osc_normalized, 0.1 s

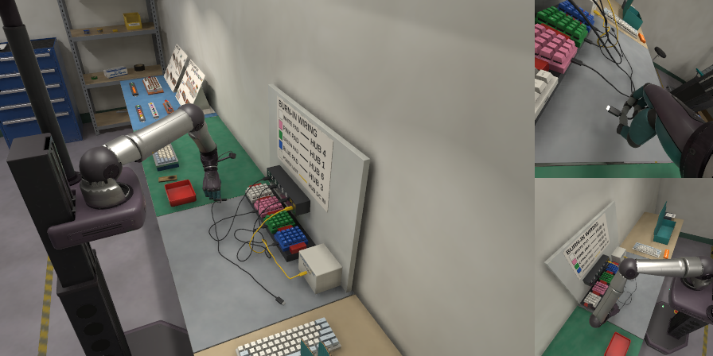R 459 256 855, 6 -12 -99, -29 -95 10, 0, tips 17 38 107, 19 52 109, 6 46 63, -10 43 56, -22 42 50. Base. Camera 150 -1076 1838, 31 78 -54, 92 -38 -2

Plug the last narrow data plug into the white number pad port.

[0.015, 0.005, -0.025, 0.000, 0.000, 0.000, 1.00, 0.000, 0.000, 0.000, 0.000, 0.000, 0.000, 0.000, 0.000, 0.000, 0.000, 0.000, 0.000, 0.000, 0.000, 0.000, 0.000, 0.000, 0.000]
